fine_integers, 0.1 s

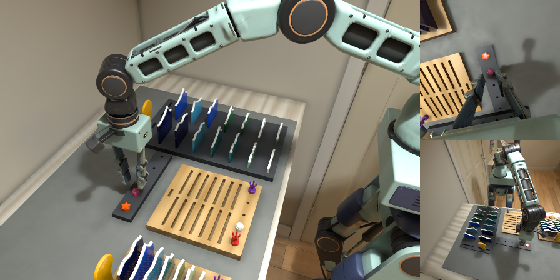R 649 243 84, 0 -1 -100, 100 1 0, 30. Base. Camera 308 710 688, 23 -72 -65, -94 -34 4
64882,24263,8404,22061,22282,-31,3024,0,0,0

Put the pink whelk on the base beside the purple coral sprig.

64882,24264,7804,22061,22282,-24,3024,0,1,0
